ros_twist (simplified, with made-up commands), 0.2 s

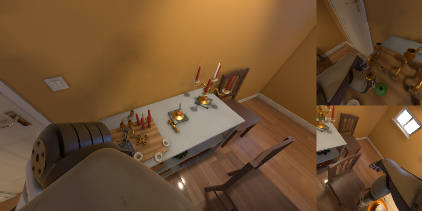R 488 -391 1320, 0 0 -100, 100 0 0, 96, tips 15 -12 123, 21 106 124, 4 106 125, -13 107 122, -28 104 102. L 170 457 883, 30 26 -92, 64 -77 -1, 13, tips 15 -27 124, 15 -66 125, 7 -44 65, -9 -41 58, -21 -40 53. Base. Head 42 47. Camera 110 53 1606, 51 46 -73, 67 -74 0

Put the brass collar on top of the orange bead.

right_twist: {linear: {x: 0.000, y: 0.000, z: 0.000}, angular: {x: 0.00, y: 0.00, z: 0.00}}
right_gripper: {position: 0.096}
right_thumb: {thumb_x: 0.000, thumb_y: 0.000, thumb_z: 0.000}
right_index: {index_x: 0.000, index_y: 0.000, index_z: 0.000}
right_middle: {middle_x: 0.000, middle_y: 0.000, middle_z: 0.000}
right_ring: {ring_x: 0.000, ring_y: 0.000, ring_z: 0.000}
right_little: {little_x: 0.000, little_y: 0.000, little_z: 0.000}
left_twist: {linear: {x: 0.209, y: -0.045, z: 0.085}, angular: {x: 0.01, y: 0.01, z: -0.64}}
left_gripper: {position: 0.000}
left_thumb: {thumb_x: 0.000, thumb_y: 0.000, thumb_z: 0.000}
left_index: {index_x: 0.000, index_y: 0.000, index_z: 0.000}
left_middle: {middle_x: 0.000, middle_y: -0.005, middle_z: -0.012}
left_ring: {ring_x: -0.002, ring_y: -0.004, ring_z: -0.005}
left_little: {little_x: -0.001, little_y: -0.004, little_z: -0.007}
cmd_vel: {linear: {x: 0.000, y: 0.000}, angular: {z: 0.00}}
head: {pan: 0.00, tilt: 0.00}
